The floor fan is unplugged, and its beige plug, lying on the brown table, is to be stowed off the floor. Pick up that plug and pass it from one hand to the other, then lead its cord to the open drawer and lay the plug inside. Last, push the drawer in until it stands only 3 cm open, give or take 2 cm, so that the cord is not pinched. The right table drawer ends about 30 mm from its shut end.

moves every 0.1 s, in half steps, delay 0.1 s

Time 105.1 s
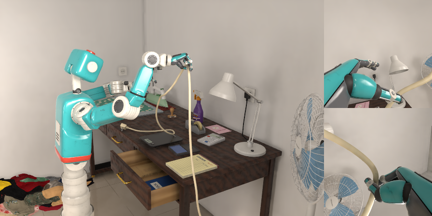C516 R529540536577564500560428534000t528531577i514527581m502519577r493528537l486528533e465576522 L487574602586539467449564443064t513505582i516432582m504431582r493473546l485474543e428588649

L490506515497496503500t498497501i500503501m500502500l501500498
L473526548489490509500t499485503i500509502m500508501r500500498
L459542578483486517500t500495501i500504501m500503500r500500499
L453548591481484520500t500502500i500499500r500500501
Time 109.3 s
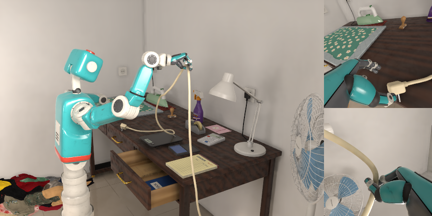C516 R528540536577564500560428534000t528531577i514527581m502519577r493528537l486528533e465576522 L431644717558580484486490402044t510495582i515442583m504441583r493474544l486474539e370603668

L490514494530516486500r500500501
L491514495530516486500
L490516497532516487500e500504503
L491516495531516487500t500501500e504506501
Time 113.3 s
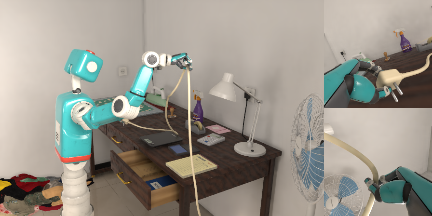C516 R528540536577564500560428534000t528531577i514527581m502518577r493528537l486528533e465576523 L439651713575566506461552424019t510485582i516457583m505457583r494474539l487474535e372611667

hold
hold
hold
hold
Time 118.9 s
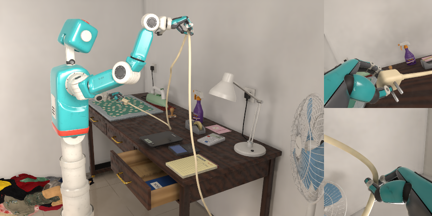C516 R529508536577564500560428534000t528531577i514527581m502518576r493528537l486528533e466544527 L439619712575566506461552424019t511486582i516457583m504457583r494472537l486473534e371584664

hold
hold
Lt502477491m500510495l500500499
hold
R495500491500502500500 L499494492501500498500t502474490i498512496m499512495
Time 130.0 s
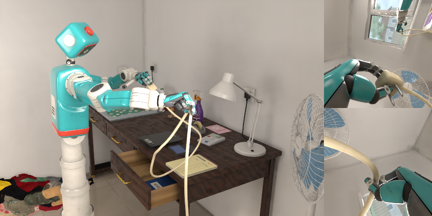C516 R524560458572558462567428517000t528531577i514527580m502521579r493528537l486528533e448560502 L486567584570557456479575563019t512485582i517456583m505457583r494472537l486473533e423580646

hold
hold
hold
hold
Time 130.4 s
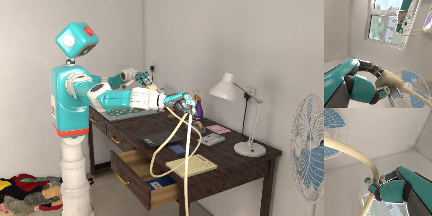C516 R524560458572558462567428517000t528531577i514527580m502521579r493528537l486528533e448560502 L486567584570557456479575563019t511486582i517457583m505457583r494472537l486473533e423580646

hold
hold
hold
hold
hold
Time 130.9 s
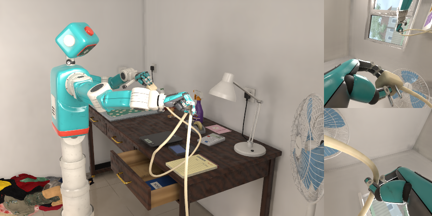C516 R524560458572558462567428517000t528531577i514527580m502521579r493528537l486528533e448560502 L486567584570557456479575563019t510486582i517457583m505457583r494472537l486473533e423580646

L502496483502508502500
R493500504500502500500 L509492465507516505500t505474490
R490524510500508502500 L512492459509516504500
R487552517505514503500 L510492461507516505500
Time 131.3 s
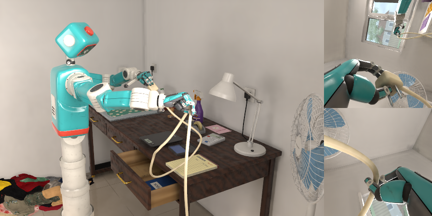C516 R524560458572557460567428516000t528531577i514527580m502521579r493528537l486528533e448560502 L488566579565560454482572567019t511486582i517457583m505457583r494472537l486473533e426576644

R482574522510516506500 L508490463507516505500
R481580527510518506500 L508490461507518505500
R481584527508520507500 L512492459508518507500e527474445
R483584526508520507500 L513490458508518507500e524468442
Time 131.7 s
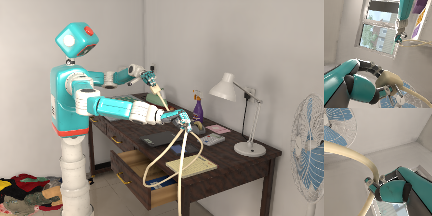C516 R521577462564562455571430504000t528531577i514527580m503522579r493528537l486528533e437563497 L492565571556566450487567573019t511486582i517457583m505457583r494472537l486473533e432572636

R483584524508520509500 L507492468507514503500
R483584524508518509500 L499494484
R483584526508518507500 L495496497500502500500
R483584526508520507500
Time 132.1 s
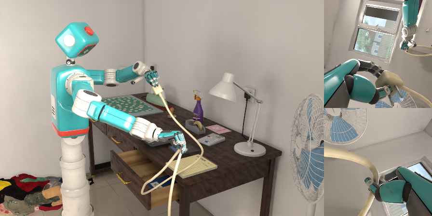C516 R518596467554568451574434490000t528531577i514527581m503522579r493528537l486528533e435564497 L494564565551569449492563577019t511486582i517457583m506457583r494472537l486473533e435567627

R483582526508520507500
R483582526508518507500e556504525 L494500501
R485580524508518507500e564508533
R485576524508516507500e561520538
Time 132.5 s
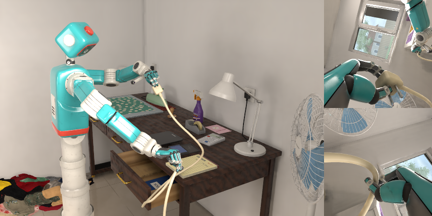C516 R514615472544573448575438477000t528531577i514528581m503522580r493528537l486528533e443566499 L494564565551569449492563577019t511486582i517457583m506457583r494472537l486473533e435567627

R486564521507514505500e549528537
R489546515505512503500e531526528
R492526510
R493508506502504502500 Lt506474490i496515494
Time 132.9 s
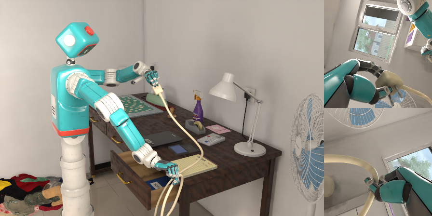C516 R512628475537576446574441468000t528531577i514528581m503522579r493528537l486528533e452570506 L494564565551569449492563577019t511486582i517457583m506457583r494472537l486473533e435567627

hold
hold
Lt504474490i498514495
hold
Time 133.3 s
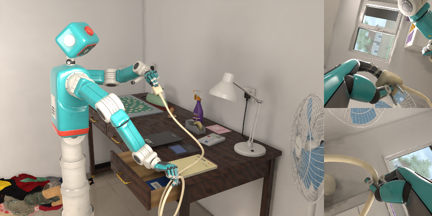C516 R512629476536576447574442467000t528531577i514528581m503522579r493528537l486528533e453571506 L494564565551569449492563577019t514486582i514457583m505458582r494472537l486473533e435567627

Lt500473490m499510496
R498494500502500500500 L492498502
hold
R497494503 Lt500474490i500514495m499511495
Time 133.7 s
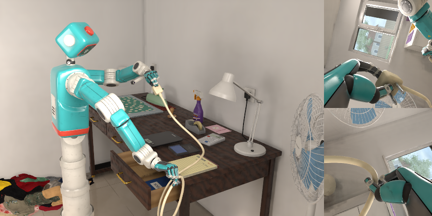C516 R512628475537576447574442467000t528531577i514528581m503522579r493528537l486528533e453571506 L494564565551569449492563577019t513485582i513456583m505457583r494472537l486473533e435567627

hold
hold
hold
hold
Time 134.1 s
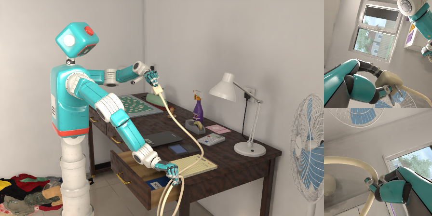C516 R513628476537577447574442467000t528531577i514528581m503522579r493528537l486528533e453570506 L494564565551569449492563577019t511485582i515456583m505457583r494472537l486473533e435567628

hold
hold
hold
hold
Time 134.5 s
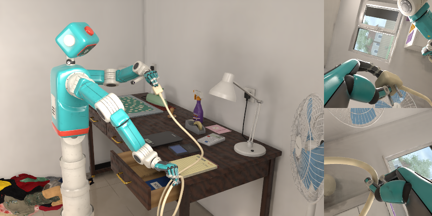C516 R512628476537577447574442467000t528531577i514528581m503522579r493528537l486528533e453570506 L494564565551569449492563577019t510485582i515456583m505456583r494472537l486473533e435567628

Lt503475490m498513493
hold
hold
hold
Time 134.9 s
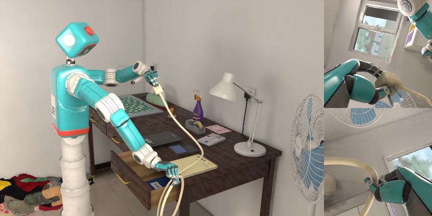C516 R512628476537577447574442467000t528531577i514527581m503522579r493528537l486528533e453570506 L494564565551569449492563577019t510485582i515456583m504456583r494472537l486473533e435567628

hold
hold
hold
hold
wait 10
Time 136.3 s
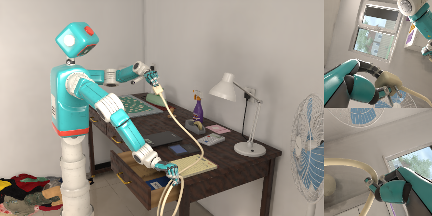C516 R512628476537577447574442467000t528531577i514527581m503522579r493528537l486528533e453570506 L494564565551569449492563577019t510485582i515456583m504456583r494472537l486473533e435567628

hold
hold
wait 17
R496498501500500500500t488514494
Rt485506500i501500500m501505501r500500501l500500501
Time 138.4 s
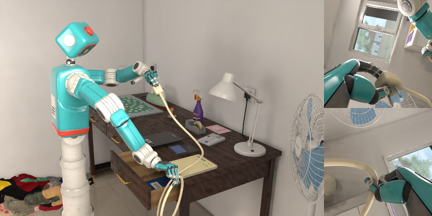C516 R512628476537577447574442467000t528531577i514527581m503522579r493528537l486528533e453570506 L494564565551569449492563577019t510485582i514456583m504456583r494472537l486473533e435567628

Rt485485506i503520504m503524505r500499504l501499503
Rt483469505i503530503m503539504l501498505
Rt483467503i499534500m501535500r500499505l500499503
Rt489474497i498521498m498523497
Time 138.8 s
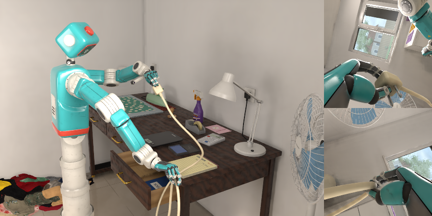C516 R513628476537576447575442468018t517516583i518544584m505544584r493527540l486527536e453571506 L494564565551569449492563577019t509485582i514456583m504456583r494472537l486473533e435567628

Rt496490498m498509498r500499502l500500501 L494498501
Rt500499500m499502500r500500501
R497498503t502503501r500500501l500500501
R505500515500494502500l500500501
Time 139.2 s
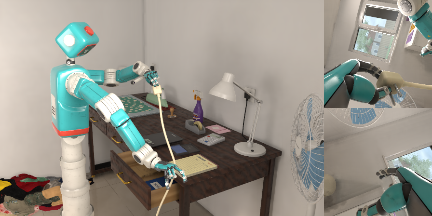C516 R513628476536577447574442467061t509494582i516565583m504566582r493526543l486526538e453570506 L494564565551569449492563577019t510485582i515457583m504456583r494472537l486473533e435567627

R515506530502488508500
R525514550503480514500
R533520567504474520500
R525532566507478525500
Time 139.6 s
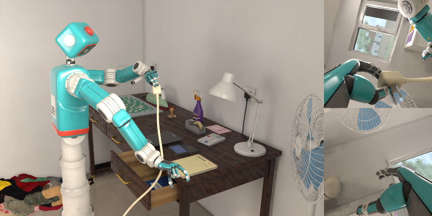C516 R516630481536579451580447473058t510497582i516565582m504565583r493527544l486526539e454571508 L493564565551569448492563577019t510485582i514457583m504456583r494472537l486473533e435567627

R504544556510488528500
R477552538511502530500 Lm500515493
R457554518509512533500
R445550502509516533500
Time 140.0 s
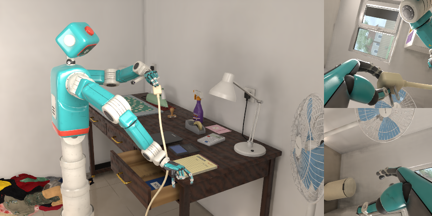C516 R518640493523588459591466478058t510497582i516565582m504565583r493527544l486526539e458574512 L494564565551569449492563577019t507486582i515457583m505456583r494472537l486473533e435567627

R439542491511516532500 Lt507474491m497513494
R435532481513516532500
R432522470515516532500 Lt509474490m497514493
R429506454515516530500
